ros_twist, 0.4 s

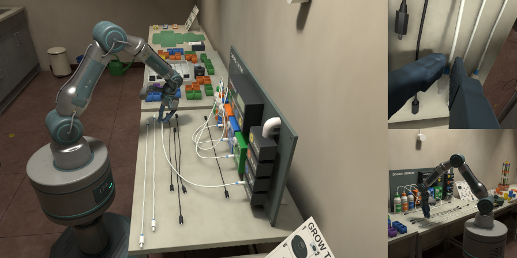R 283 401 48, -28 -11 -95, -89 -36 30, 11. Base. Camera 821 -759 849, -24 79 -56, 96 30 1

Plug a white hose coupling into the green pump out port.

twist: {linear: {x: 0.079, y: -0.097, z: 0.126}, angular: {x: -0.01, y: -0.11, z: -0.51}}
gripper: {position: 0.000}
cmd_vel: {linear: {x: 0.000, y: 0.000}, angular: {z: 0.000}}
